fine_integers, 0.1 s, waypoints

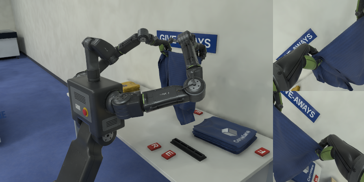R 579 -219 550, 38 7 -92, 91 15 39, 0, tips 19 49 120, 19 64 127, 3 60 125, -13 54 122, -28 55 109. L 583 10 547, 37 -8 -93, -91 17 -38, 1, tips 19 -46 121, 22 -64 127, 5 -60 126, -13 -53 122, -28 -55 109. Base. Camera -508 -974 828, 60 72 -34, 76 -65 -3
57858,-21940,54965,18398,21815,4428,0,1875,4860,12026,1944,6397,12663,318,5994,12548,-1256,5421,12190,-2779,5490,10949,58346,982,54737,-18266,22137,-4435,65,1949,-4613,12115,2207,-6370,12669,494,-5987,12608,-1264,-5323,12182,-2803,-5487,10915,0,0,0

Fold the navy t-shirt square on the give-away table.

57762,-21841,55037,18374,21760,4563,0,2116,7942,10000,1977,3360,11349,446,4625,11864,-1215,5382,12194,-2773,5488,10950,58256,1135,54801,-18263,22054,-4514,0,2144,-8017,9893,1974,-3375,11318,493,-4578,11893,-1246,-5301,12133,-2794,-5533,10917,-5999,10734,-177
